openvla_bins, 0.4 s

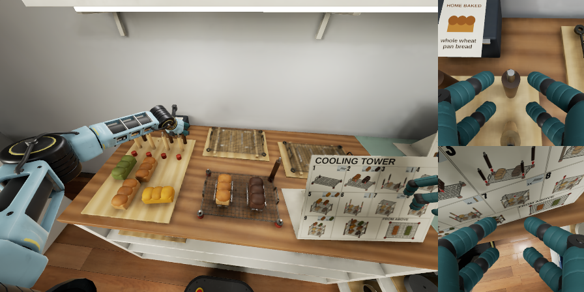R 509 137 361, 6 59 80, 95 21 -23, 27, tips 19 -22 131, 19 21 131, -19 21 131, -19 -21 131. L -196 -80 752, 6 11 99, 99 7 -7, 32, tips 18 24 131, 19 -24 131, -19 -24 131, -19 24 131. Base. Head 6 44. Camera 1432, 0 -72 -70

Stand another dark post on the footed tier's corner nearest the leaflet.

128 128 128 128 128 128 60 128 128 128 128 128 128 128 128 128 128 128 128 128 142 141 127 128 128 74 128 128 128 128 128 128 128 128 128 128 128 128 128 128 128 128 128
